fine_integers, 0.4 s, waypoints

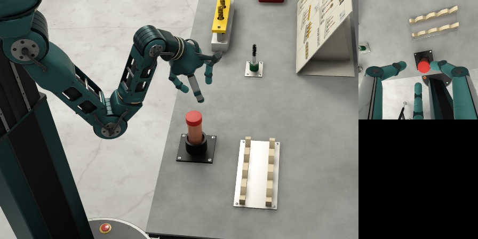R 349 292 245, 18 15 -97, -32 -93 -20, 59, tips 0 -38 152, 33 19 152, -33 19 152. Base. Camera 981 -691 1308, -41 57 -71, 86 51 -8
34863,29235,24512,-29117,5087,-2262,5950,0,-3832,15218,3282,1895,15204,-3285,1896,15244,0,0,0

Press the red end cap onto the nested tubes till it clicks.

35756,29924,26023,-28699,5019,-2655,5976,0,-3766,15212,3265,1896,15197,-3296,1857,15236,-9,0,3
